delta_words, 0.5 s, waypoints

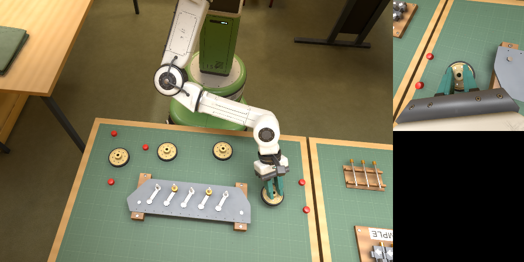R 267 891 299, 22 77 -59, -94 0 -35, 23. Base. Camera 949, 1 86 51, 100 -1 0

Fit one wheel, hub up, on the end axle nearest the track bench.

R left 125 up 73 near 5 cw 12 close 23 B500500500
